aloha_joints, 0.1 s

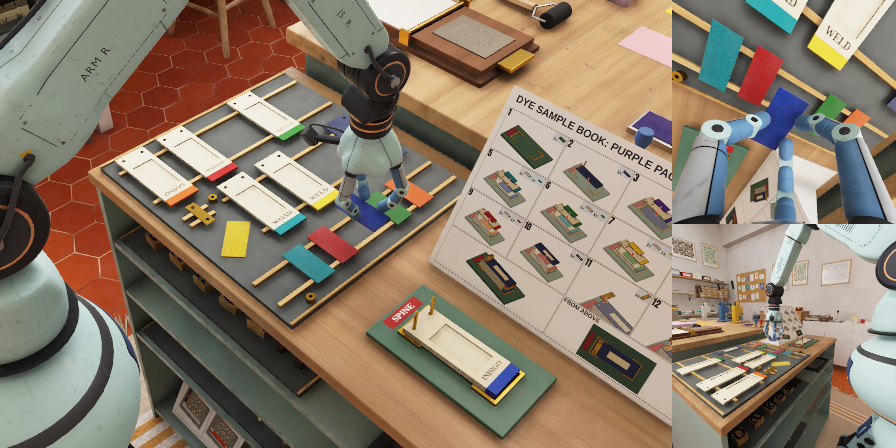R joints 10 37 102 2 32 -12, 497 -87 85, 4 0 -100, 100 1 4, 31, tips 0 -26 147, 17 13 146, -18 13 145. Torso joints 303. Base. Camera -174 -639 880, 53 48 -70, 70 -72 3
[0.170, 0.649, 1.787, 0.041, 0.566, -0.210, 0.22, 0.000, -0.026, 0.147, 0.017, 0.013, 0.146, -0.018, 0.013, 0.145, 0.303, 0.000, 0.000, 0.000]

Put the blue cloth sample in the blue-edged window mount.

[0.203, 0.591, 1.904, 0.050, 0.520, -0.253, 0.12, 0.000, -0.018, 0.144, 0.014, 0.007, 0.143, -0.014, 0.008, 0.143, 0.303, 0.000, 0.000, 0.000]
